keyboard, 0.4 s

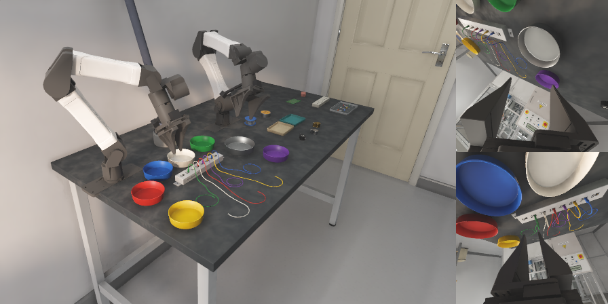R -152 515 955, 45 82 -35, 69 -7 72, 24. L 81 485 1199, 12 75 -65, 73 38 57, 75. Camera 614, 2 48 88, 100 -4 0

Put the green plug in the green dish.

R> d22 f32 s5 k6 q7 j1 x3
